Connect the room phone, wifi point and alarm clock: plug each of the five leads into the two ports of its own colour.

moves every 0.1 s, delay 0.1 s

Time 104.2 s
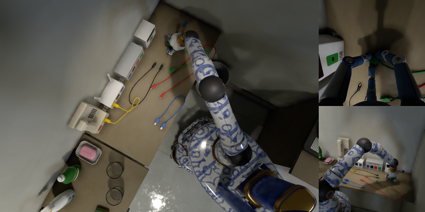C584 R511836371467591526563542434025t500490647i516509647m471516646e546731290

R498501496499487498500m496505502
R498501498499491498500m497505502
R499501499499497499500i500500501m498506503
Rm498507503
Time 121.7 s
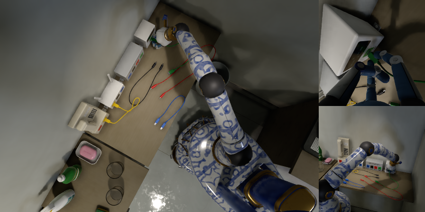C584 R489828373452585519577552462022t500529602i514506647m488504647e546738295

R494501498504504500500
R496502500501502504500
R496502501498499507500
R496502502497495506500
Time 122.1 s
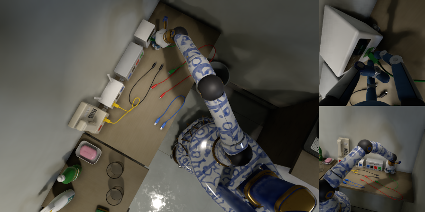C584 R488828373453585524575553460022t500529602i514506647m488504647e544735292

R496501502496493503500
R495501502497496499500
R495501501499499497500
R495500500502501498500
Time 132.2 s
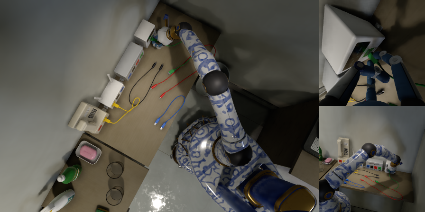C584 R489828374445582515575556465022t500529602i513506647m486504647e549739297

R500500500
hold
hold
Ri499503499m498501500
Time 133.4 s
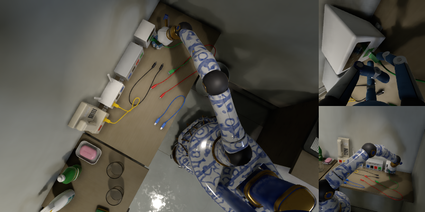C584 R489828374445582515575557465027t500529602i514511646m484505647e550739297

Rm501500500
Rm502502500
hold
Rm501502500
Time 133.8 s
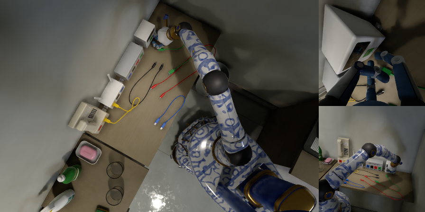C584 R489828374445582515575557465024t500529602i513508646m486506647e550739297

Ri503501500m498503500
Rm497503500
hold
hold
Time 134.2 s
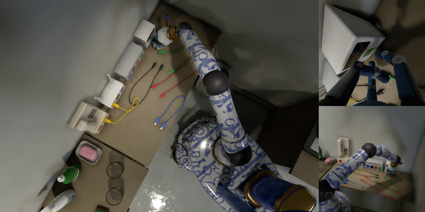C584 R489828374445582515575557465027t500529602i515509646m484509647e550739297

hold
hold
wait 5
R502489499500498501500
R505480495501496501500
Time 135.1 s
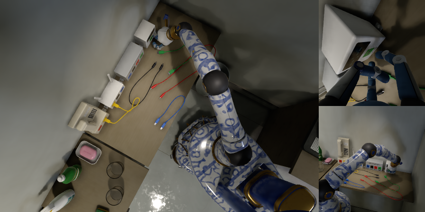C584 R489828374445582515575557465028t500529602i516509646m483509647e550739297

R515481487503489503500
R524487478504482506500e534481501
R529493474504478509500
R530499472504476509500
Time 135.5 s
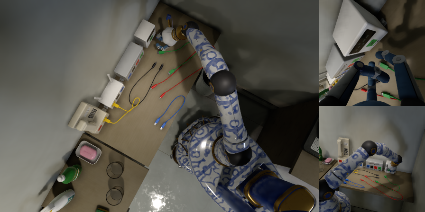C584 R495821368439579509576561480029t500529602i516509646m483509647e558731296

R530507472503476510500
R528512474502478510500
R518509484501486506500
R506504494500494502500
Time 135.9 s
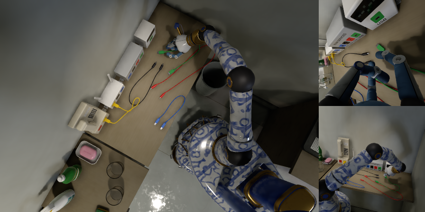C584 R507822356428569491569572508029t500529602i516509646m483509647e572731299

hold
hold
R501500500
hold
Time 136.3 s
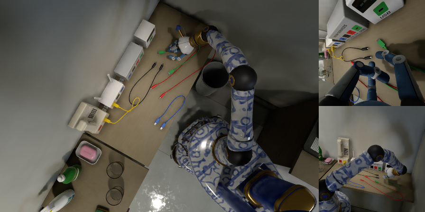C584 R508823354428568488567573512029t500529602i516509646m483509647e574732300

Ri504502500m497502500
hold
hold
hold
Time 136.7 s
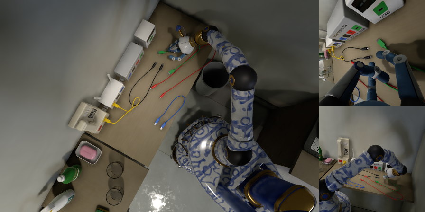C584 R508823354428568487567573512032t500529602i519510646m481511647e574732300

hold
hold
hold
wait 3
R490507506500502497500
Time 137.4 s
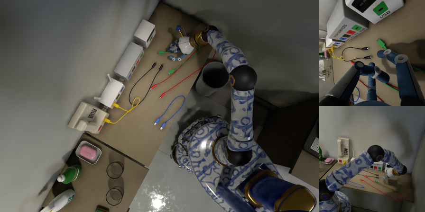C584 R508823354428568487567573512034t500529602i520511646m480511647e574732300

R480514511501503494500
R476518512501504493500
R480517510501504494500
R488516507
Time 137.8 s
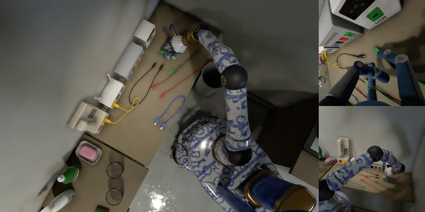C584 R501830359433574491573568509034t500529602i520511646m480511647e567736301

R494515503501501498500
R499513501
R500510500
R500505500
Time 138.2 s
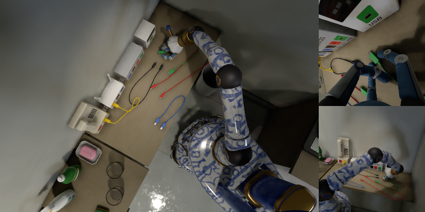C584 R499836360435576492575566509033t500529602i520510646m480510646e563741303

Ri500503502m500504501
Ri500506503m500507502
Ri500508503m500510502
Ri489500501m510502501
Ri483496496m517496496
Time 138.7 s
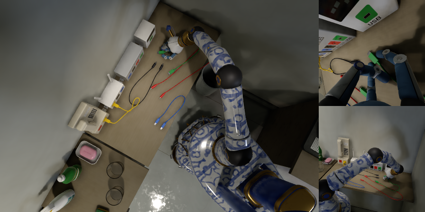C584 R499836360435576493575566509032t500529602i519509647m480509646e563741303

Ri483496495m518497496
Rm519496493
Rm520497492
hold
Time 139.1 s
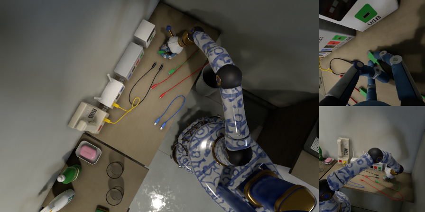C584 R499837360435576492575565509023t500529602i513506647m487506647e563741303

Ri486500495
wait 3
Ri481494490m517493490
Ri480493490m518492490
Ri480494490
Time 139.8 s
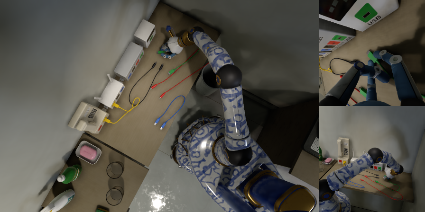C584 R499837360435576492575565509022t500529602i514504647m488505646e563741303

Ri481497491m518496491
Rm518498491
hold
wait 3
R497489497500501500500
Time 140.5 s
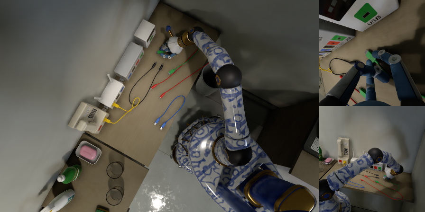C584 R498837360435576492575565509021t500529602i514501646m487501646e563741303

R492479493500503500500
R485479487500506499500
R480485483500509498500
R477487480500511497500
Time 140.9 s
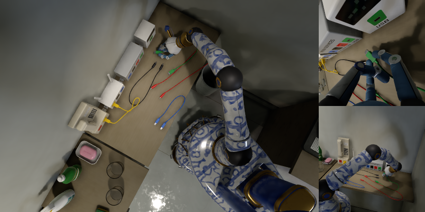C584 R495831357435576496576565505021t500529602i514501646m487501646e562735299

R478488481500512497500
R483490487500512497500
R490492495499512498500
R502497507499512499500
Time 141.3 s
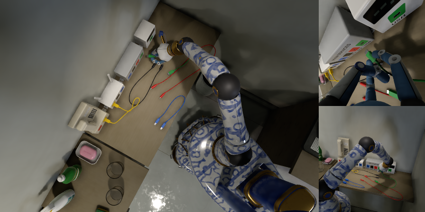C584 R486826350439579507578562491021t500529602i514501646m487501646e556725290

R513501519500512500500
R519503526500512500500
R520503526499512500500
R519503525499512500500e507505507
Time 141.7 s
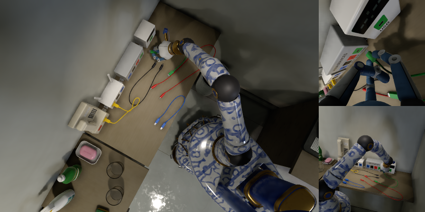C584 R490825357441579517576561476021t500529602i514501646m487501646e556724290

R517503524500512500500e506506507
R509505521500509500500e500508506
R500508514500505500500e495510506
R497506507
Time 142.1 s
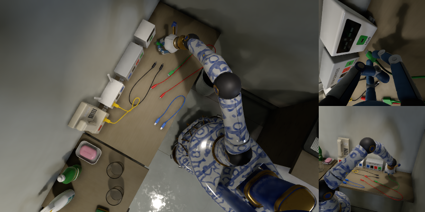C584 R497827367445579525571561464021t500529602i514501646m487501646e557727292

hold
hold
R500499500
hold
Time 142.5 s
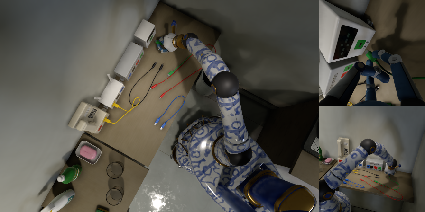C584 R496829369445579526570561463021t500529602i514501646m487501646e556729293

hold
R495500503500501500500
R490500506
R489501506
R491500504
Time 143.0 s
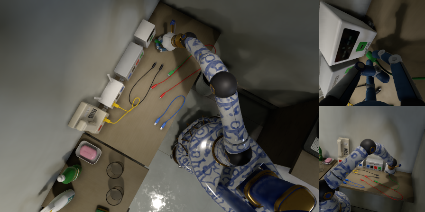C584 R495829370445579527570561462021t500529602i514501646m487501646e554730294

R494500503
R495499503
R495499503
R495499502
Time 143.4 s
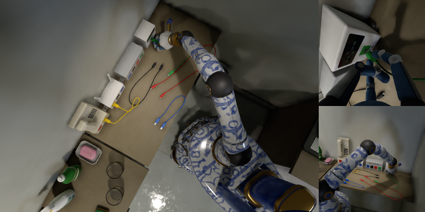C584 R491829372445579527570561462021t500529602i514501646m487501646e552732294

R496500501
hold
hold
hold
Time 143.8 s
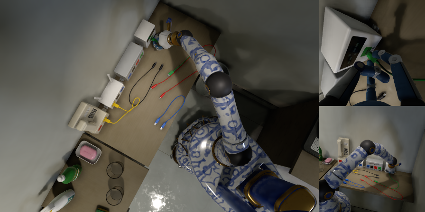C584 R490829373446579527570561462021t500529602i514502646m487503646e551733294

hold
hold
R498502501497498504500
R498502502494496507500
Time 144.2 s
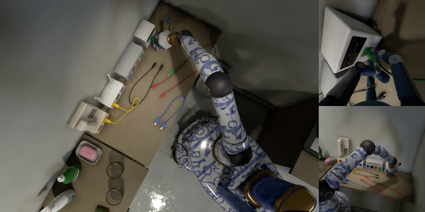C584 R490829373446579527570561462021t500529602i514501646m487503646e551733294

R497501502495497504500
R496500501499499498500
R494499500502501495500
R494499499504504494500
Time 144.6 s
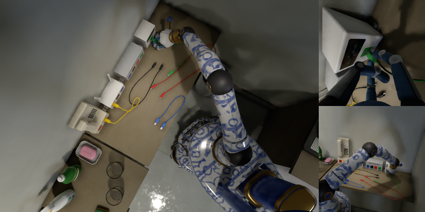C584 R490829373442579521569561461021t500529602i514502646m487504646e552736297

R494500499504505496500
R494501499504505499500
R496502500501502503500
R496502501498499507500
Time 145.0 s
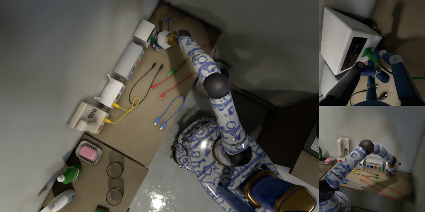C584 R490829373448580528570559459022t500529602i514503647m488505646e549733293

R497502503497496506500
R497501503496494503500
R495500502497496499500
R495500501499499497500
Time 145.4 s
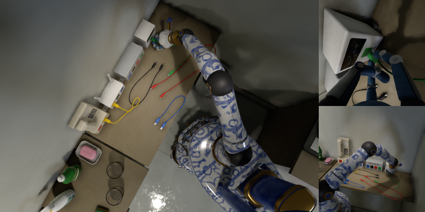C584 R490829373442578523567562460022t500529602i514504647m488505646e553735296

R494500500501501498500
R495500500503502500500
hold
hold
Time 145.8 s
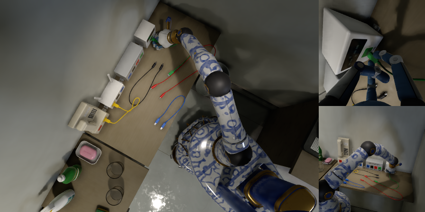C584 R489829373444579524569560460022t500529602i514504647m487506646e551735295

hold
hold
R496500502498498503500
R496499503497496506500
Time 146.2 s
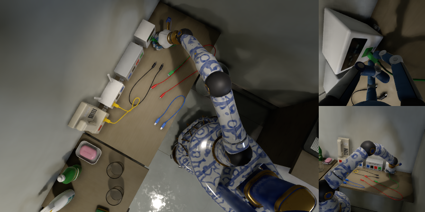C584 R489829373444579524569561460022t500529602i514504647m487506646e551734295

R496499503498497503500
R494499502500499498500
R493499500502501494500
R493500499504504494500
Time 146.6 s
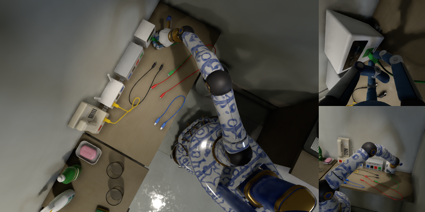C584 R489828374443579521569560461022t500529602i514504647m487506647e552736297

R493501499505505496500
R494501500504505499500
R495502500501502504500
R496502501499499507500
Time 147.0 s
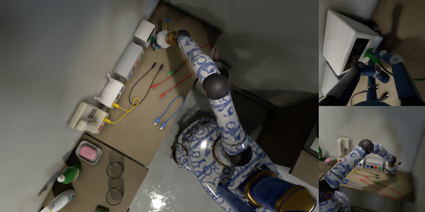C584 R489828373448580529569560459022t500529602i514505647m488506646e548733293

R496502503497496506500
R495501503496494503500
R495501503497496499500
R494501501499499497500
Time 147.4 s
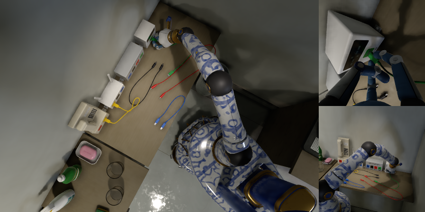C584 R489828374442578522568562460022t500529602i514505647m488506646e552735296

R494501500501501498500
R494501500503502500500
hold
hold
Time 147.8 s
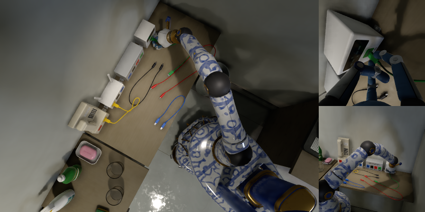C584 R489828374445580525569560460022t500529602i514505647m488506646e550735295

R494501501500500501500
hold
hold
R495503501498498504500
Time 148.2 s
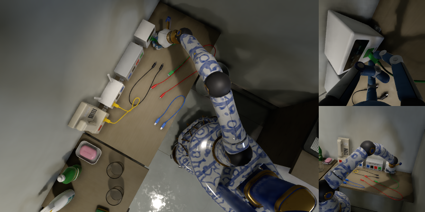C584 R489828374444579525569561460022t500529602i514505647m488506646e550734295

R495503501496496506500
R495503502497497503500
R493501501500498498500
R492500500502501495500
